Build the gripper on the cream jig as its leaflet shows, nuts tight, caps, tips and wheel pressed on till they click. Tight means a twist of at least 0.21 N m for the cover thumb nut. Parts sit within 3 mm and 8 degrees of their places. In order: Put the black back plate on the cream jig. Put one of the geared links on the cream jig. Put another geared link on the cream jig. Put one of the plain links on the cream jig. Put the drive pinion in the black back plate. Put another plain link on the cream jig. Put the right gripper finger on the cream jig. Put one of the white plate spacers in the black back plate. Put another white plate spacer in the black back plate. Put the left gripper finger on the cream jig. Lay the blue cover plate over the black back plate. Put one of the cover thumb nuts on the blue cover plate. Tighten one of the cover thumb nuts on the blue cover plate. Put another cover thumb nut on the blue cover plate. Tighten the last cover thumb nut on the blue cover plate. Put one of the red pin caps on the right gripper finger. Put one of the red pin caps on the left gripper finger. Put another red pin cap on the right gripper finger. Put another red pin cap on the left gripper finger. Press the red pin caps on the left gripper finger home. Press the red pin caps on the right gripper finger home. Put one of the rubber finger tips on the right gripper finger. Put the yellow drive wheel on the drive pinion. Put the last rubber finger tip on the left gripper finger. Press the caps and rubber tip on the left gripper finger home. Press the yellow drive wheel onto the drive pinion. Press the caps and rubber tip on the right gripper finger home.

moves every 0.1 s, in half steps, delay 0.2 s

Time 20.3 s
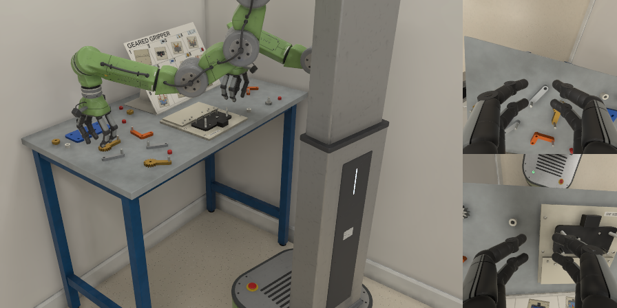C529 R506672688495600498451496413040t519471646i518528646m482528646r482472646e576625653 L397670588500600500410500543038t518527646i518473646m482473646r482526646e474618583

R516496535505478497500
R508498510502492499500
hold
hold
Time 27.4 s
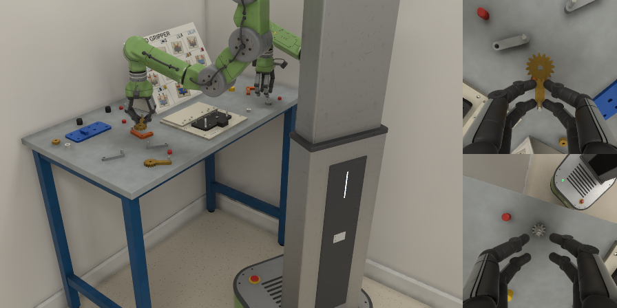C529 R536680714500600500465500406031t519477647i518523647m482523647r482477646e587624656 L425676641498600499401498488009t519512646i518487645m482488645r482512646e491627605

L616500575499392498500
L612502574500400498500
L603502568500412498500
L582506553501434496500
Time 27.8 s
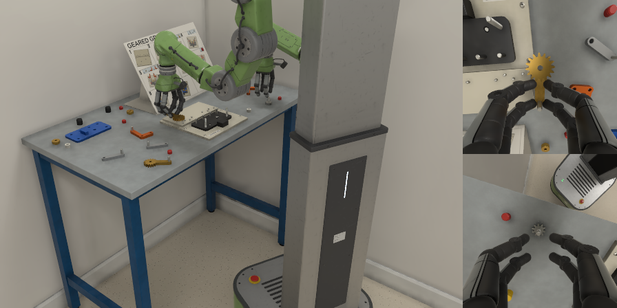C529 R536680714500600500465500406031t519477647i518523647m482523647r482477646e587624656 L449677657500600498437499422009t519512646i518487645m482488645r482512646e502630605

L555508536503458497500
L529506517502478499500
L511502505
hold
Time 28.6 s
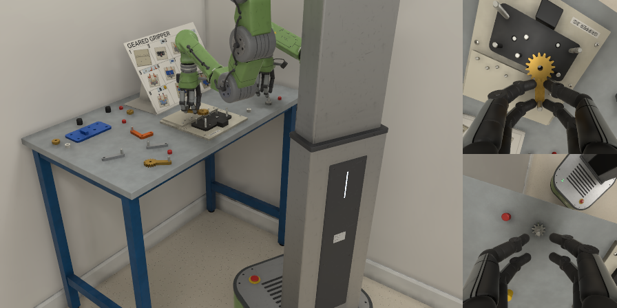C529 R536680714500600500465500406031t519477647i518523647m482523647r482477646e587624656 L464679667501600499475500403009t519512646i518487645m482488645r482512646e507632605

L502508500502500500500
L502506499
L500508498
L500510498
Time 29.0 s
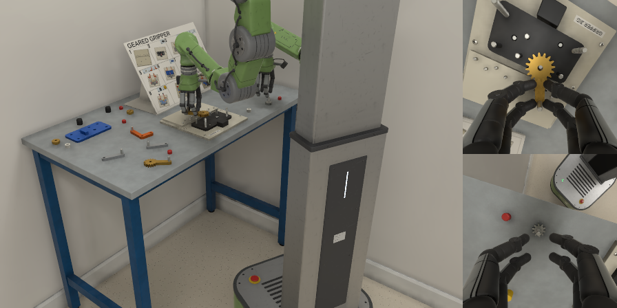C529 R536680714500600500465500406031t519477647i518523647m482523647r482477646e587624656 L464681667502600500476500403009t519512646i518487645m482488645r482512646e507633605

L502514499
L502516499
L502516499
hold
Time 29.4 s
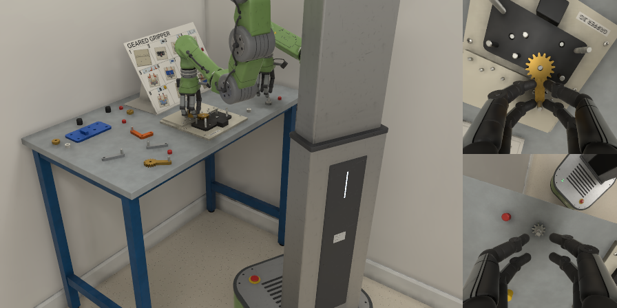C529 R536680714500600500465500406031t519477647i518523647m482523647r482477646e587624656 L464684667502600500476500403009t519512646i518487645m482488645r482512646e507633605

hold
L502500499
hold
Lt499481491i501528485m501527486r501472485
Lt500493497i500510496m500510496r500490496
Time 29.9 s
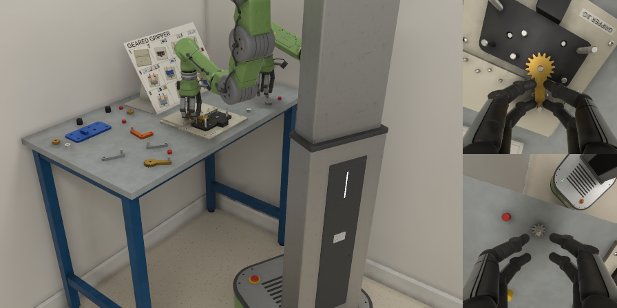C529 R536680714500600500465500406031t519477647i518523647m482523647r482477646e587624656 L464685667501600500476501403009t519512646i518487645m482488645r482512645e507634604

L502498499t500501500i500499500m500499500r500500501
Lt500501500r500501500
Lt500501500i500499500m500499500r500501500
Lt500502500i500499500m500499500r500502500
Lt500506500i500495500m500495500r500507500
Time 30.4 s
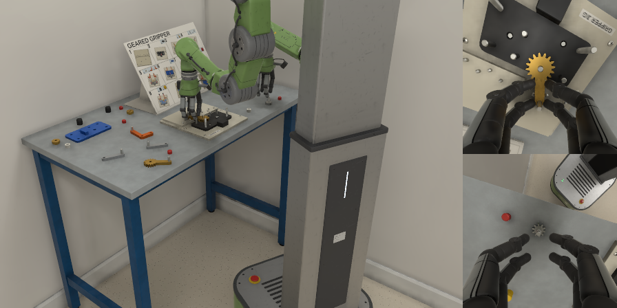C529 R536680714500600500465500406031t519477647i518523647m482523647r482477646e587624656 L464685667502600500476501403014t519515646i518484646m482485646r482514646e507634604

L500498498t500511500i500489500m500487500r500514500
L500494498m500485500r500516500
L500484498m500490500r500517501
L499474496500502500500m500498500r500515502
L491466486500508500500r500509502
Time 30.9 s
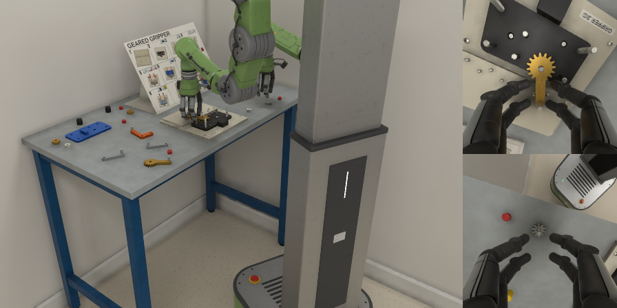C529 R536680714500600500465500406031t519477647i518523647m482523647r482477646e587624656 L464685667502600500475501403033t519525646i518476646m482475646r482520644e507634604

L478466472500522500500r500498501
L456474444500548500500r500494500
L435482419500574502500r500494500
L424492397500594502500
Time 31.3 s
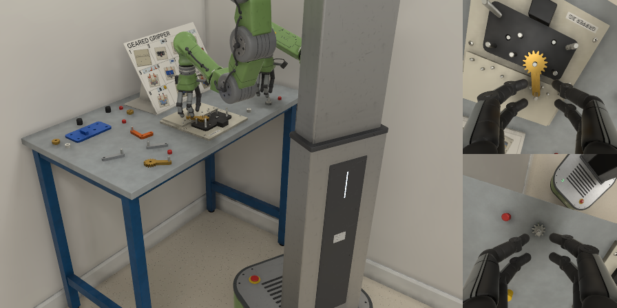C529 R536680714500600500465500406031t519477647i518523647m482523647r482477646e587624656 L462679665502600500469501405037t519526646i518473646m482472646r482533647e507633604

L422498389500604502500
L425500385500610502500
L429500386500612502500
L435500384500614502500
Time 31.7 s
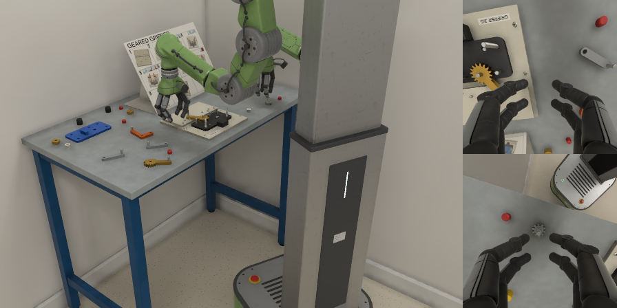C529 R536680714500600500465500406031t519477647i518523647m482523647r482477646e587624656 L447677646501600501419501441037t519526646i518473646m482473646r482527647e506631599

L444500382500614502500
L452498375499614504500
L467500373499614504500
L496500370500612502500
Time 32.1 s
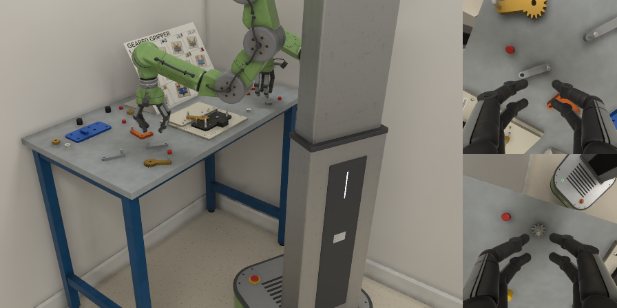C529 R536680714500600500465500406031t519477647i518523647m482523647r482477646e587624656 L433677622501600501401501517037t519526646i518473646m482473646r482527647e504628597

L532500376500610502500
L573504409498602501500
L598510443498592501500
L588518476498570501500
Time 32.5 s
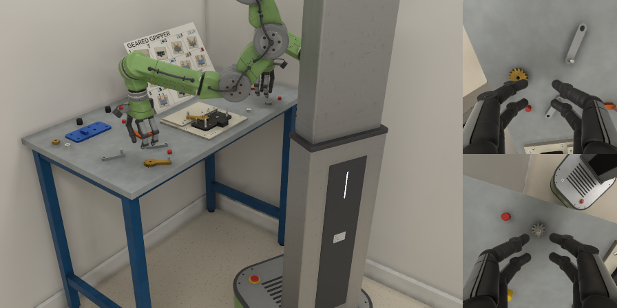C529 R535680714500600500465500406031t519477647i518523647m482523647r482477646e587624656 L431677596501600502443499582037t519526646i518473646m482473646r482527647e507626593

L558524491498546500500
L527520500498522500500
L508510500500508500500
hold
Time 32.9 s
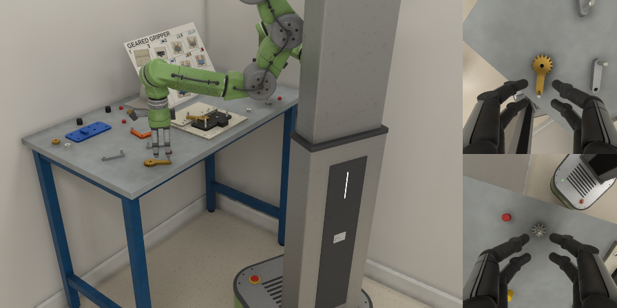C529 R536680714500600500465500406031t519477647i518523647m482523647r482477646e587624656 L447680589500600500490500600037t519526646i518473646m482473646r482527647e523624593

hold
hold
hold
hold
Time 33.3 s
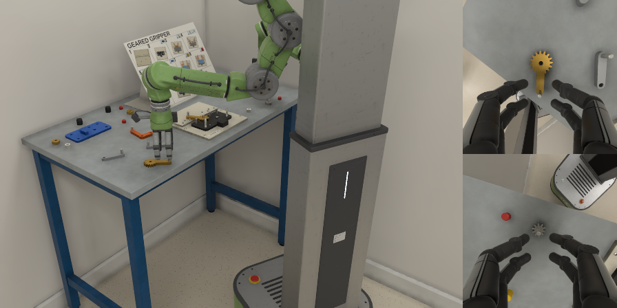C529 R536680714500600500465500406031t519477647i518523647m482523647r482477646e587624656 L448682589500600500494500600037t519526646i518473646m482473646r482527647e525624593

hold
L502500499
hold
hold
hold
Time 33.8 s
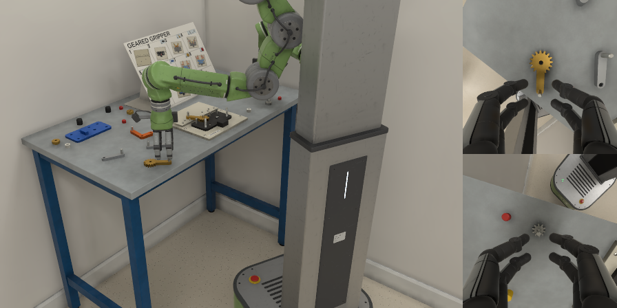C529 R536680714500600500465500406031t519477647i518523647m482523647r482477646e587624656 L448682589500600500494500600037t519526646i518473646m482473646r482527647e525624593

L498514500t500496501i500504501m500504501r500495500
L496528499
L496536499t500495500i500505500m500504500r500495500
L498534500t500494500i500506500m500506500r500495500
L500524500t500494500i500506500m500506500r500495500
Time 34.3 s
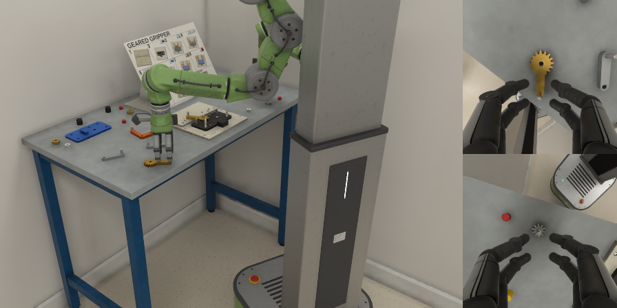C529 R536680714500600500465500406031t519477647i518523647m482523647r482477646e587624656 L448685589501600500494500600032t519524647i518476647m482475647r482524647e524625593

L502512499t500494500i500505500m500505500r500495500
Lt500494500i500505500m500506500r500495500
Lt500494500i500505500m500505500r500495500
Lt500500499i500505500m500505500r500495500
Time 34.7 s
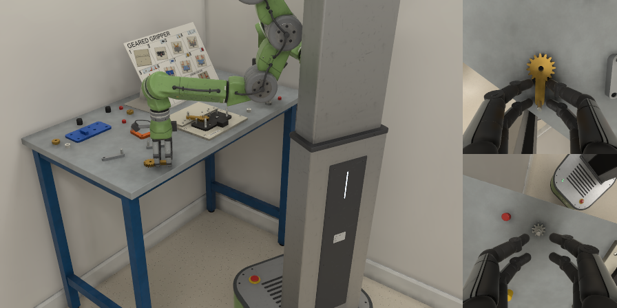C529 R536680714500600500465500406031t519477647i518523647m482523647r482477646e587624656 L447690589500600500494500600019t519517647i518482647m482481647r482518647e524626593

Li500501500m500506500r500495500
Lt500497499i500502499m500502499r500499499
Lt500486495i500516493m500516493r500484493
Lt500477490i500530484m500530484r500470484
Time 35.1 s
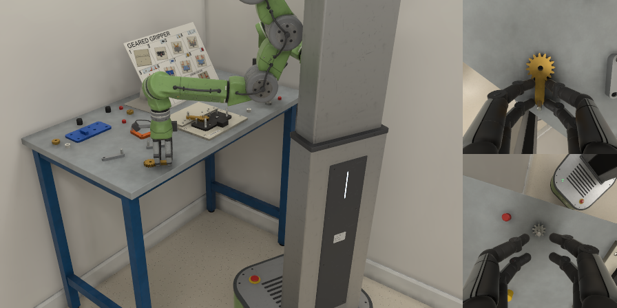C529 R536680714500600500465500406031t519477647i518523647m482523647r482477646e587624656 L447690589500600500494500600014t519515647i518485647m482485647r482514647e524626593

Lt500472484i500539476m500538476r500462476
hold
L502502499500500500500r500464477
Lt499474485i500537477
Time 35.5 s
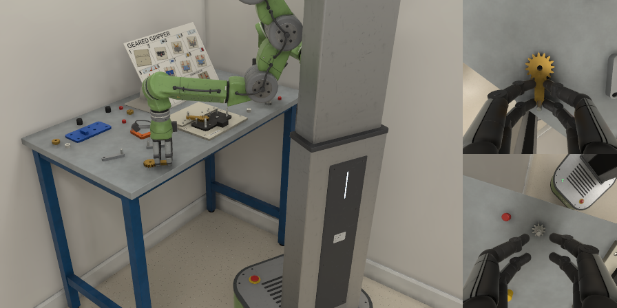C529 R536680714500600500465500406031t519477647i518523647m482523647r482477646e587624656 L447690589500600500494500600009t519512646i518486646m482487646r482512646e524626593

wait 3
L502500499
L502496499
L502490499t500476487i500534480m500534480r500468480
L502482499t500481491i500528485m500527486r500474486
L502470499
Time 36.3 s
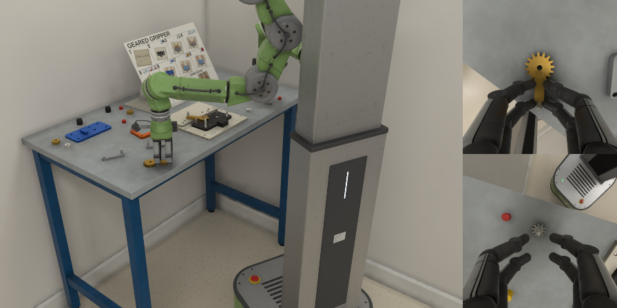C529 R536680714500600500465500406031t519477647i518523647m482523647r482477646e587624656 L447690589500600500494500600009t519512646i518486646m482487646r482512646e524626593

L502464500
L502466500t499479490i500530484m500529485r500473485
L500474498t499476487i500533481m500532481r500469482
L500486498t499474485i500537478m500535479r500466479
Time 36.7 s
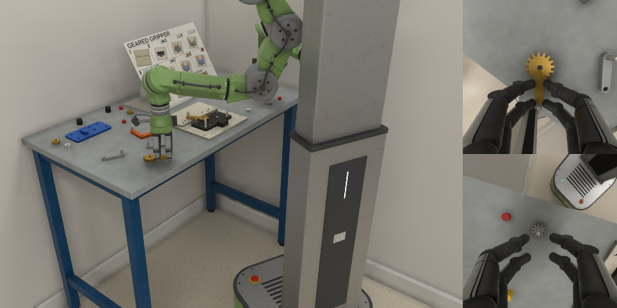C529 R536680714500600500465500406031t519477647i518523647m482523647r482477646e587624656 L447684589500600500494500600010t519512646i518486646m482487646r482512646e524625593

L500494498t500473484i500538476m500537477r500465477
hold
Lr500465478
L500494500
L490480500500494500500
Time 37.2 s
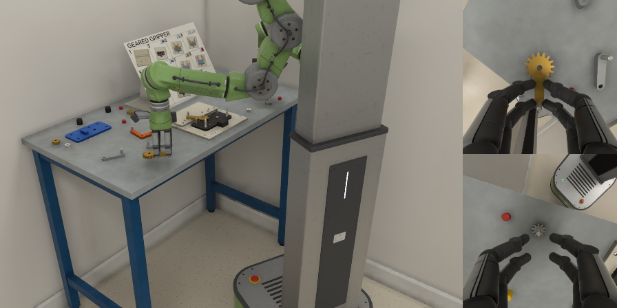C529 R536680714500600500465500406031t519477647i518523647m482523647r482477646e587624656 L447682589500600500494500600009t519511646i518486646m482487646r482511646e524624593

L473466502500486500500
L437466514500472502500
L410476534500456502500
L417484571500444500500
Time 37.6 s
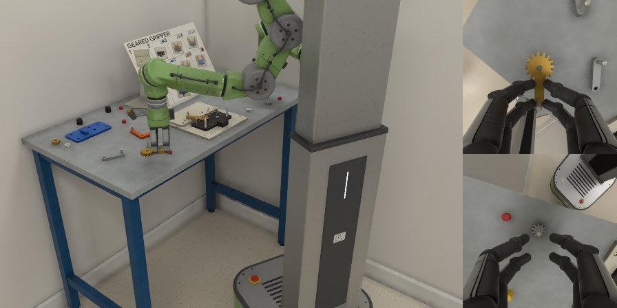C529 R536680714500600500465500406031t519477647i518523647m482523647r482477646e587624656 L445678589500600500490500599009t519511646i518486646m482487646r482511646e521624593

L451492608500438500500
L493496630500434502500
L529496635501432502500
L555496631501430502500
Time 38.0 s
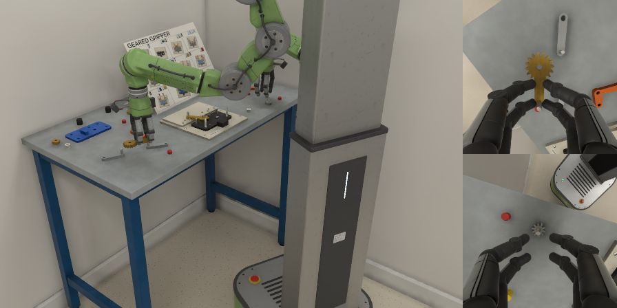C529 R535680714500600500465500406031t519477647i518523647m482523647r482477646e587624656 L429675603501600499455501589009t519511646i518486646m482487646r482511646e505625594

L566496627501430502500
L573498623501430502500
L576500619502428500500
L579500616502430499500
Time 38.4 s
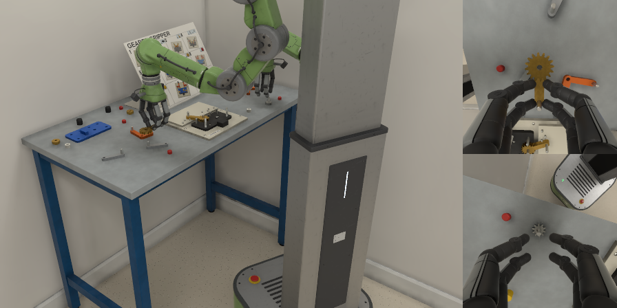C529 R536680714500600500465500406031t519477647i518523647m482523647r482477646e587624656 L438675630500600499418500557009t519511646i518486646m482487646r482511646e506627597

L583500615502430499500
L588498614502432500500
L590498612500434500500
L588500605500440498500
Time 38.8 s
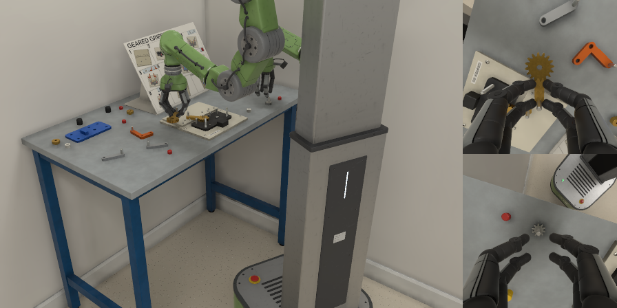C529 R536680714500600500465500406031t519477647i518523647m482523647r482477646e587624656 L453675654500600499401500511009t519511646i518486646m482487646r482511646e506629602

L582504594502446499500
L563512571502460499500
L543518545502474499500
L522512520502486499500
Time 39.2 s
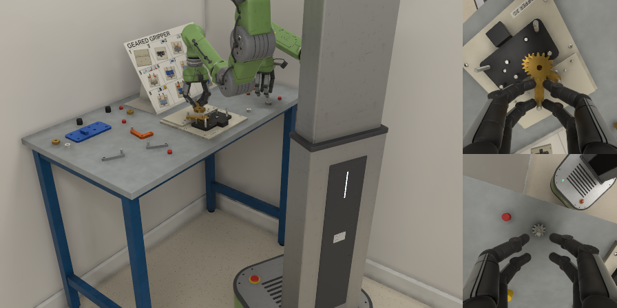C529 R536680714500600500465500406031t519477647i518523647m482523647r482477646e587624656 L471676676500600498405499468009t519511646i518486646m482487646r482511646e506630611

L510504502
hold
hold
hold
